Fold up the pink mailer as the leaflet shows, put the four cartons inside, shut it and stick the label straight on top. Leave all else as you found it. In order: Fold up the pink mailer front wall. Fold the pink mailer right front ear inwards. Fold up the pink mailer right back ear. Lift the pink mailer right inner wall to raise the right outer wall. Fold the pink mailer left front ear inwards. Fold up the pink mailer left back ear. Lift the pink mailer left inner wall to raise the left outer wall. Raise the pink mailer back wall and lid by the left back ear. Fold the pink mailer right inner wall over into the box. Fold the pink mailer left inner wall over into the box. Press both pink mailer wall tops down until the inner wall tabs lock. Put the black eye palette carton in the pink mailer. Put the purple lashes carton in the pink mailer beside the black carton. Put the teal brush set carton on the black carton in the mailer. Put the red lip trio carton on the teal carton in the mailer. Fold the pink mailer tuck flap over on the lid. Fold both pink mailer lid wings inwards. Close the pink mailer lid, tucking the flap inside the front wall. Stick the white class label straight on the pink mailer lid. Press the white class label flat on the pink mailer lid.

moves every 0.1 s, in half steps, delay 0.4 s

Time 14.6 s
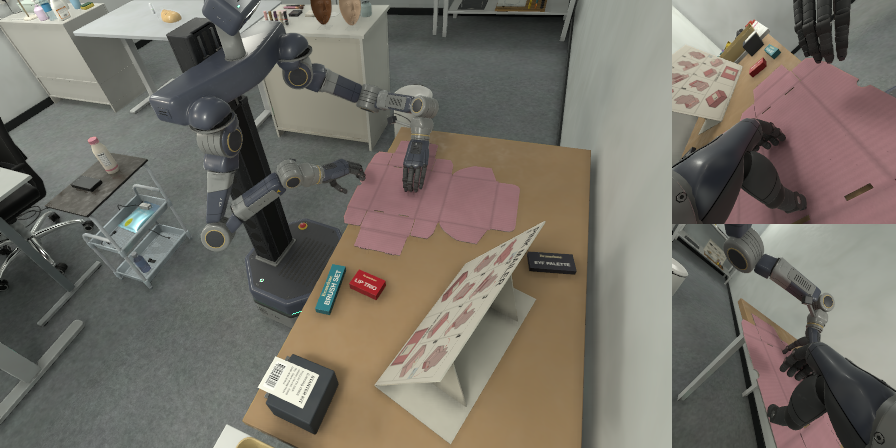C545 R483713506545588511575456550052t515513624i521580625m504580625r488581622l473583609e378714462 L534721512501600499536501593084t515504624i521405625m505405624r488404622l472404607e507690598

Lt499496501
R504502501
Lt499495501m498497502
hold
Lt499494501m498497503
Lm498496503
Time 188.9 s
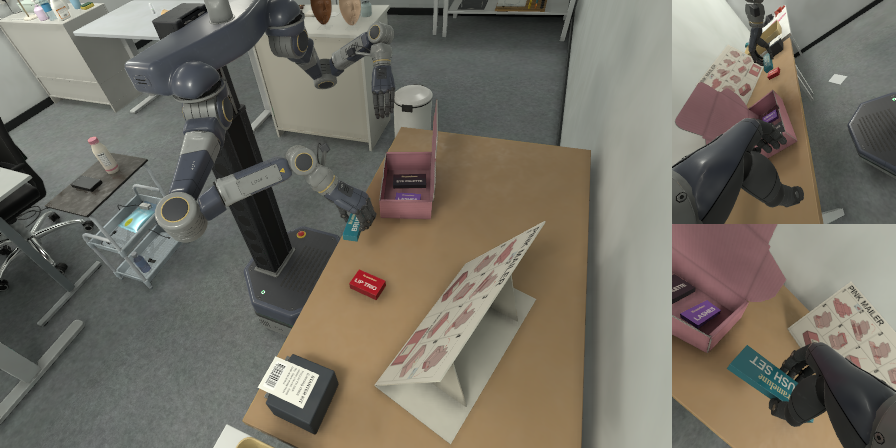C545 R490690443500600500597500476035t516522624i521572625m504571625r487571622l472569609e396642408 L513682565500600500508500600067t515495625i520412625m504412625r488412621l473410609e464672623

R559512588500496498500e600512547
R559510588t499513497e595508553
R559510588e590504560
R559512588502496498500e582502565
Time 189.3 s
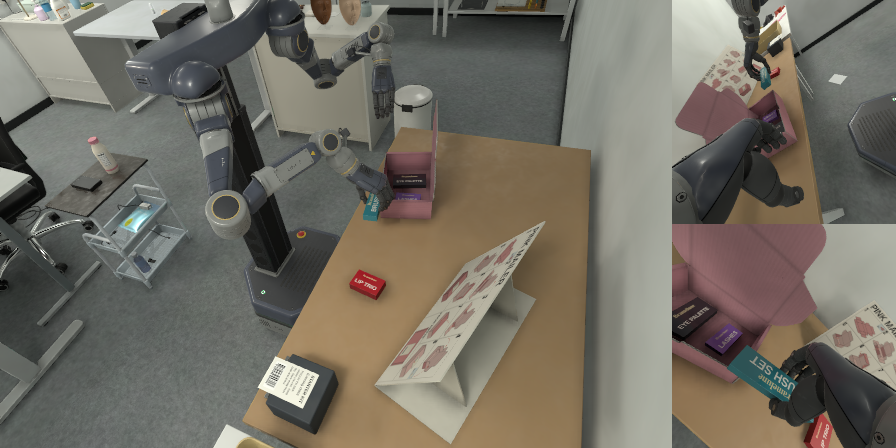C545 R503693463499600500598501479035t516522624i521572625m504571625r487571622l472569609e421647413 L513682565500600500508500600067t515495625i520412625m504412625r488412621l473410609e464672623

R557512588e574500568
R554510580500496500500e566498569
R532504551e539496544
hold
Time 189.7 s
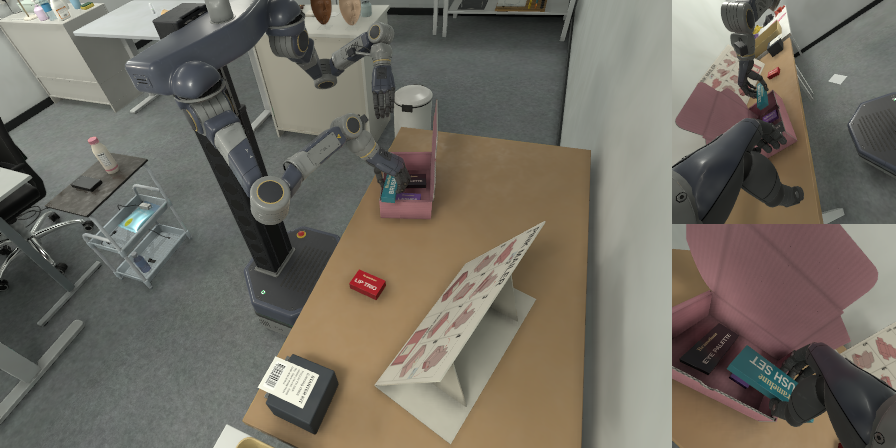C545 R517696482500600500598500481035t516522624i521572625m504571625r487571622l472569609e442649425 L513682565500600500508500600067t515495625i520412625m504412625r488412621l473410609e464672623

hold
R496498496502500498500
hold
R498502500
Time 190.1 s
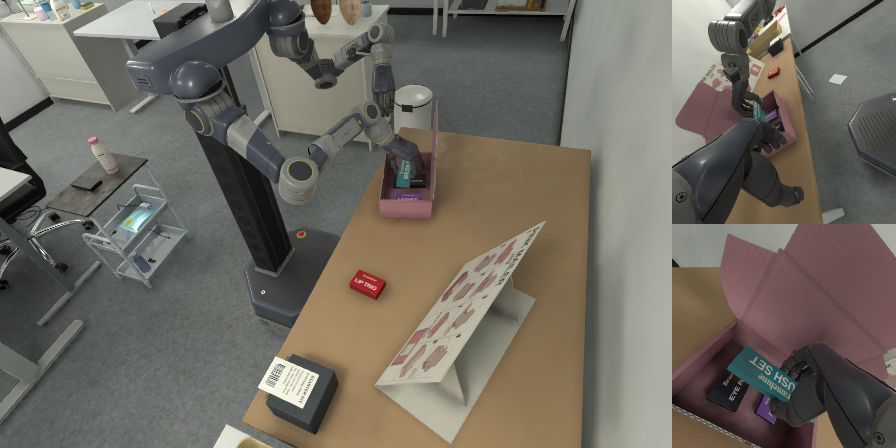C545 R528698499499600500599501483035t516522624i521572625m504571625r487571622l472569609e456648438 L513682565500600500508500600067t515495625i520412625m504412625r488412621l473410609e464672623

R498522502
R498544504
R498558502
R498564500e493522511
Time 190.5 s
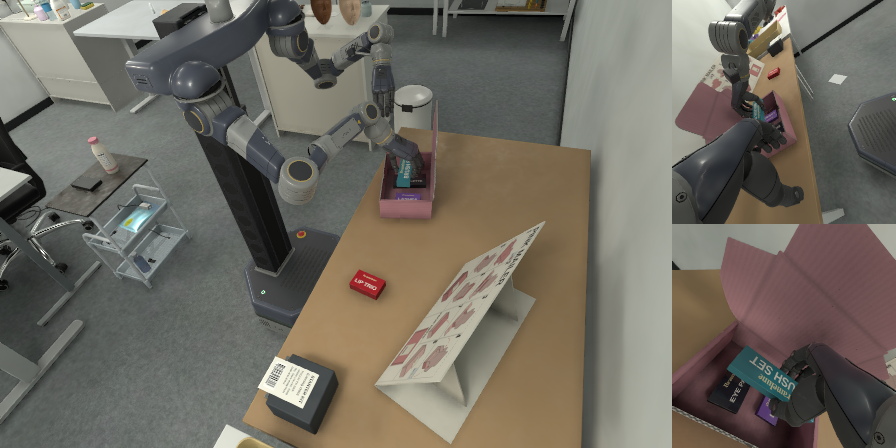C545 R528698499500600500599500483035t516522624i521572625m504571625r487571622l472569609e456648438 L513682565500600500508500600067t515495625i520412625m504412625r488412621l473410609e464672623

R496554500
R496540498
R498520498
hold
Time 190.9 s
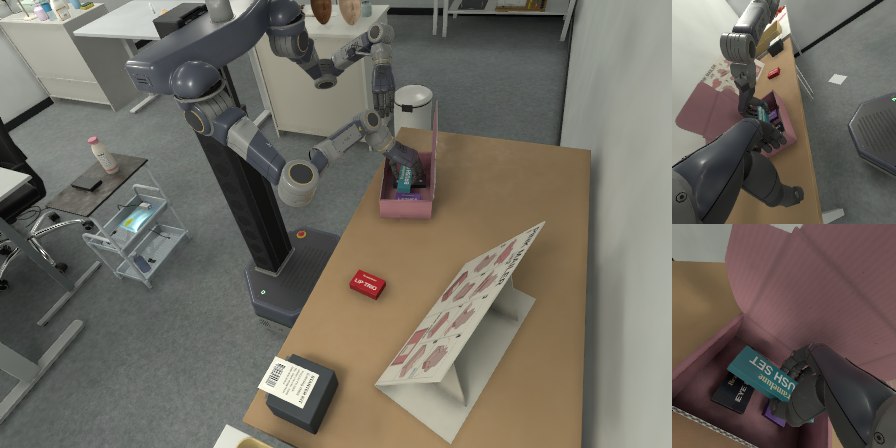C545 R528707499500600500599500483035t516522624i521572625m504571625r487571622l472569609e454653440 L513682565500600500508500600067t515495625i520412625m504412625r488412621l473410609e464672623

hold
hold
hold
R496498498
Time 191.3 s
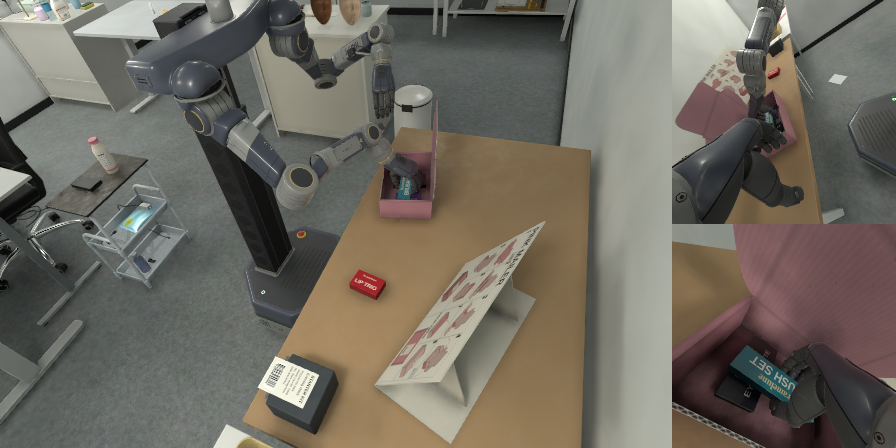C545 R528716499500600500599500483035t516522624i521572625m504571625r487571622l472569609e453656441 L513682565500600500508500600067t515495625i520412625m504412625r488412621l473410609e464672623

R496498496
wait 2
R498498500
hold
Rt499507499i500496499m500498500r500498500
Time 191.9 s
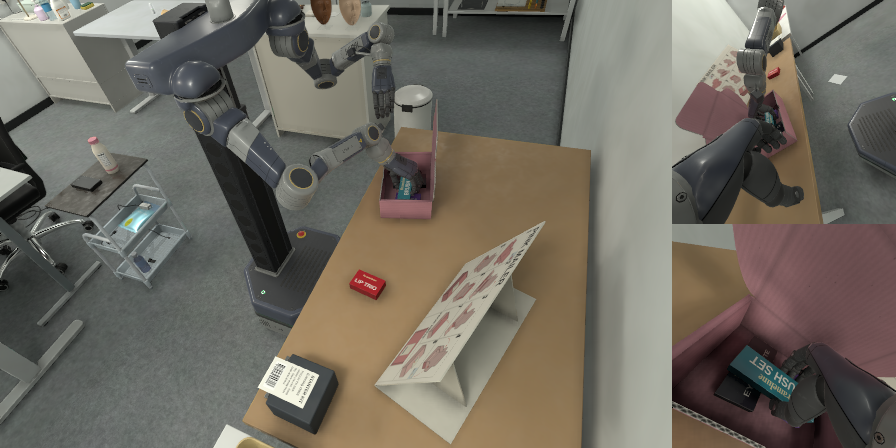C545 R528716499500600500599500483035t516522624i521572625m504571625r487571622l472569609e453656441 L513682565500600500508500600067t515495625i520412625m504412625r488412621l473410609e464672623

Rt499500500i500499500m500499500r500499500
Rt500499500i500502500m500501500r500502500l500502500
Rt500498500i500503500m500503500r500503500l500503500
Rt500497500i500504500m500505500r500504500l500505500
Rt500494500i500506500m500507500r500509500l500510500
hold
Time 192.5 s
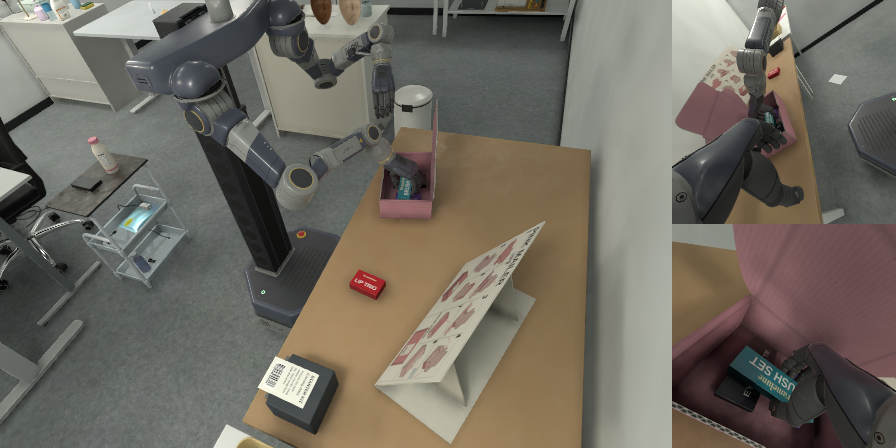C545 R528716499500600500599500483037t515520624i521572625m504572625r487571622l472569609e453656441 L513682565500600500508500600067t515495625i520412625m504412625r488412621l473410609e464672623

Rl500507500
Rl500504500
Ri500501500
hold
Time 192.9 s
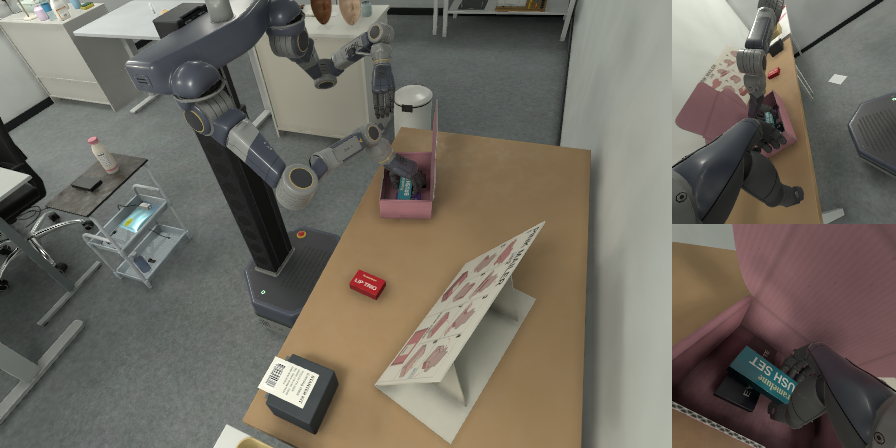C545 R528716499500600500599500483048t515515624i521578625m504578625r487578622l472577609e453656441 L513682565500600500508500600067t515495625i520412625m504412625r488412621l473410609e464672623

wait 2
R498460500t500492500i500508500m500509500r500508500l500508500
R498422498t500484500i500516500m500517500r500516500l500515497e515466486
R492416487500496500500t500483500i500517500m500517500r500516499l500514495
R487430471500490500500r500510499
R475452444500480500500
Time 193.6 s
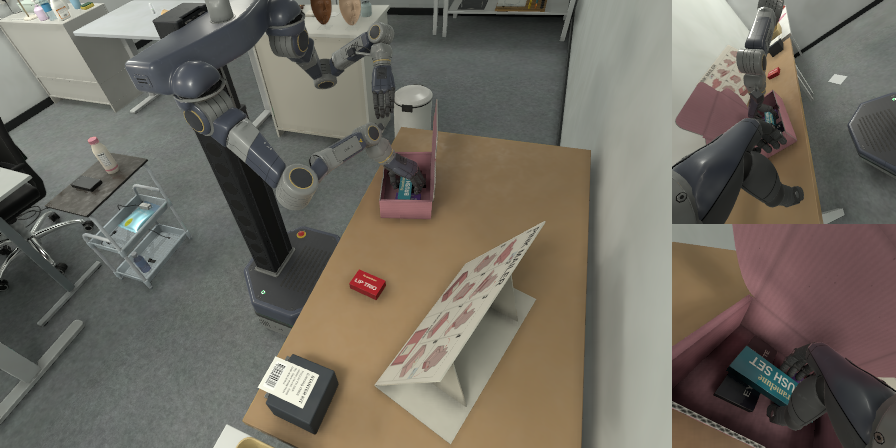C545 R528716499500600500599500483052t515513624i521580625m504580625r487581622l473583609e453656441 L513682565500600500508500600067t515495625i520412625m504412625r488412621l473410609e464672623

R464470420500472500500e435482425
R459482406500466500500e418478419
R456486402500462500500e409476426
R456490400500462502500e406474436
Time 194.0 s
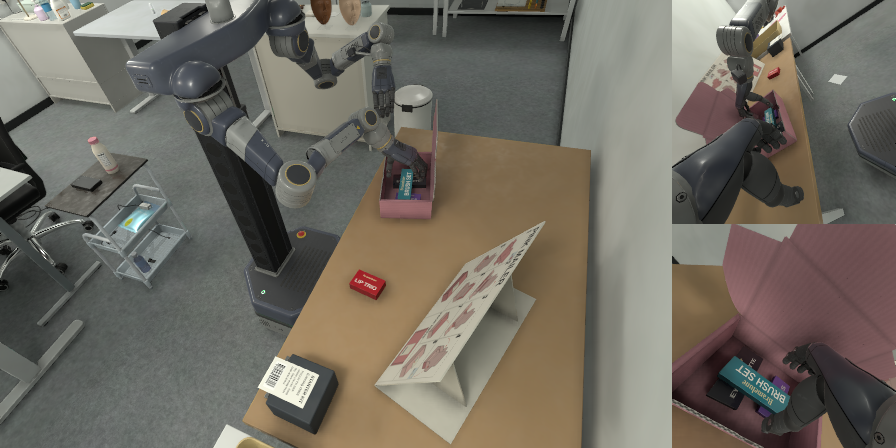C545 R527700496500600500599500487088t515496624i521598625m504598625r487598621l473596606e453649435 L513682565500600500508500600067t515495625i520412625m504412625r488412621l473410609e464672623

R456492400500462502500e409472448
R458500402500462500500e415480462
R458510402500462500500e423490475
R458518400500462500500e432502486
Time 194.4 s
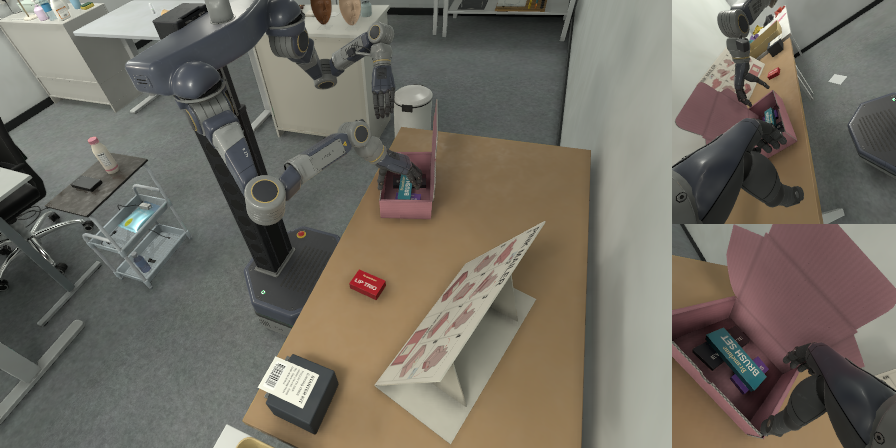C545 R519695477500600500599500512090t515494624i521599625m504599625r487599621l473597606e436645418 L513682565500600500508500600067t515495625i520412625m504412625r488412621l473410609e464672623

R458520402500462500500e443512495
R457522404500462500500e458518501
R457522404500462500500e472518503
R459520404500462500500e488512503
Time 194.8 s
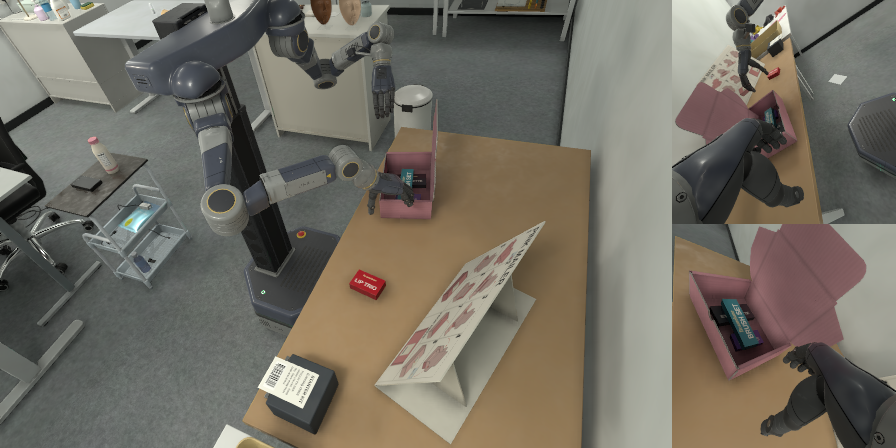C545 R510695455500600500592500539090t515494624i521599625m504599625r487599621l473597606e416641409 L513682565500600500508500600067t515495625i520412625m504412625r488412621l473410609e464672623

R458520402498462500500e502504502
R459522404498462500500e514502502
R462520412498464500500e526496501
R478510446498478500500e522494499
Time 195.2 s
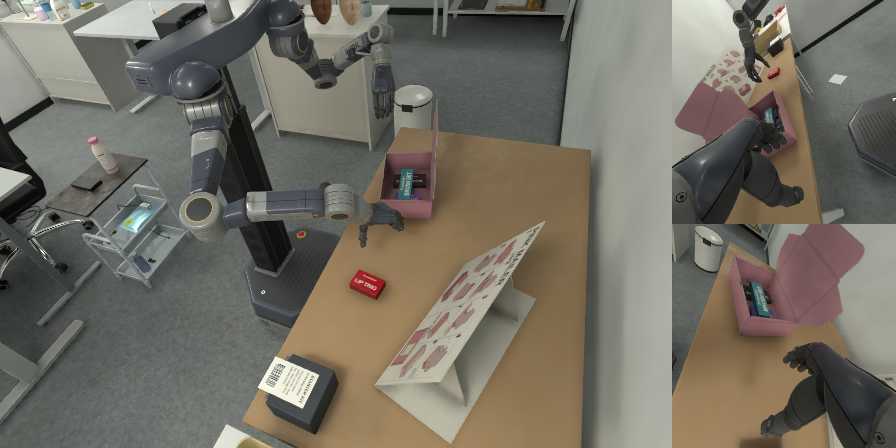C545 R501700433500600501577500563090t515494624i521599625m504599625r487599621l473597606e406644409 L513682565500600500508500600067t515495625i520412625m504412625r488412621l473410609e464672623

R492502481e510496499
hold
hold
R498498502500500500500
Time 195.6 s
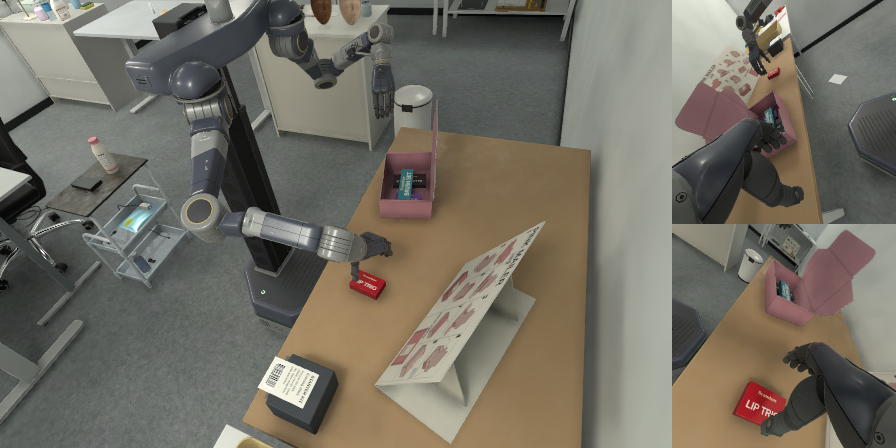C545 R492705412500600501557500582090t515494624i521599625m504599625r487599621l473597606e407645409 L513682565500600500508500600067t515495625i520412625m504412625r488412621l473410609e464672623

hold
R500516504t500509500i500491500m500491500r500491500l499495502
R501544510500504500500t500512500i500487500m500488500r500487500
R501558510t500511500i500489500m500489500l499494502
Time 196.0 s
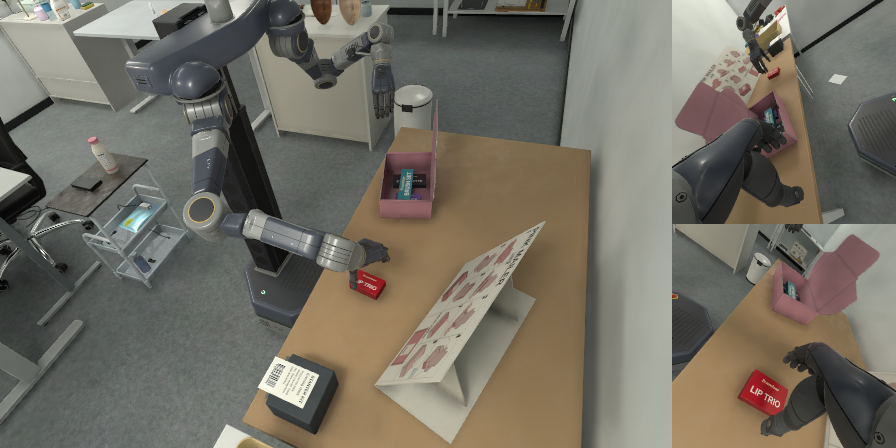C545 R491705409500600500554500584090t515494624i521599625m504599625r487599621l473597606e408644409 L513682565500600500508500600067t515495625i520412625m504412625r488412621l473410609e464672623

R501550506t500508500i500496500m500498500l500497501
R500538504500502498500t499502500i500498500m500497500e507512507
R498532502t500508500i500495500
R496524502t500509500i500493500m500496500
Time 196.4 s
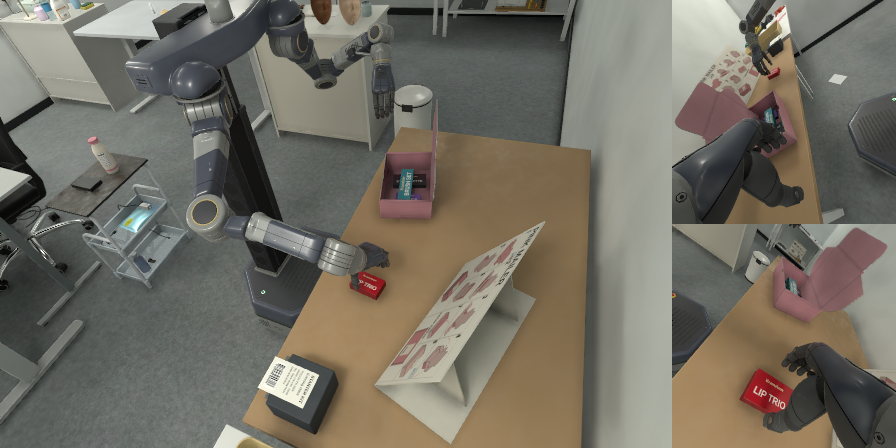C545 R491712411500600500556500583070t516504625i521588625m504589625r487589621l473589609e409647410 L513682565500600500508500600067t515495625i520412625m504412625r488412621l473410609e464672623

R498510502t500499500i500501500m500499500l500500499
Rt500495500
Rt500493500
Rt500497500i500501500l499504499
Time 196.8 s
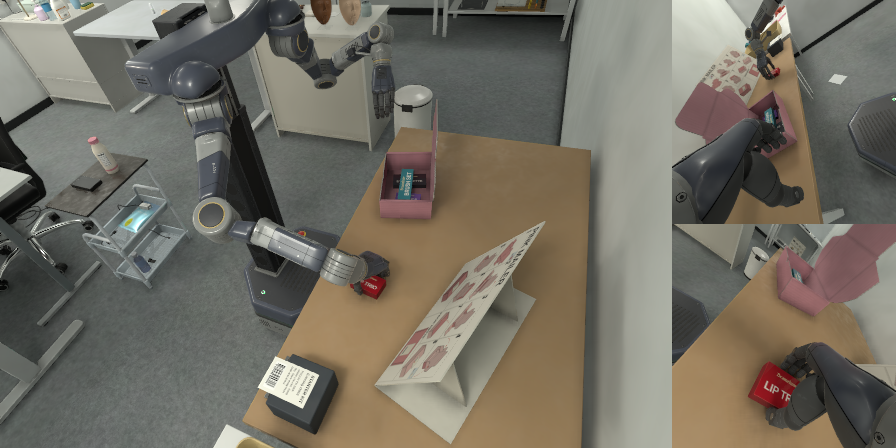C545 R491720411500600500556500583058t515511625i521583625m504585625r487587621l473586610e410651412 L513682565500600500508500600067t515495625i520412625m504412625r488412621l473410609e464672623

Rt500499500
Rt500501500
R498498502l499500500
Rl499500500
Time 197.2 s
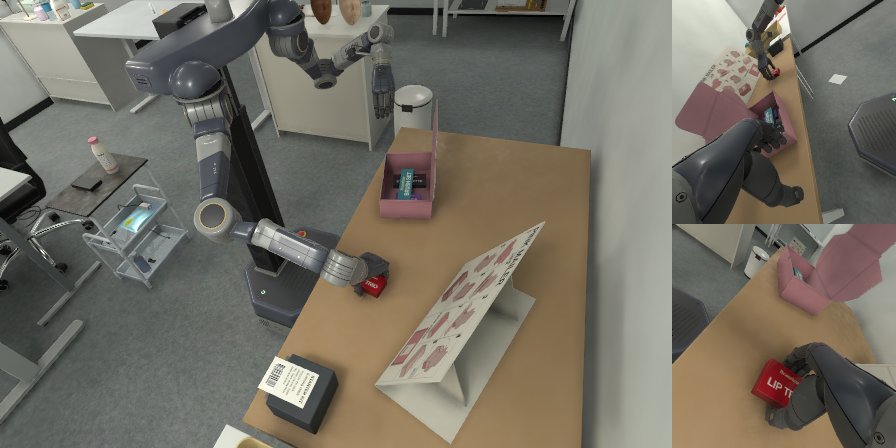C545 R492721411500600500556500583062t515508625i521585625m504585625r487587621l474583611e410651413 L513682565500600500508500600067t515495625i520412625m504412625r488412621l473410609e464672623

Rl499503499
Rl500500499
hold
Rt500503500i500496500m500496500r500495500l499503498
Rt500504500i500495500m500495500l499505498
Rt500504500i500495500m500495500r500495500l499505498
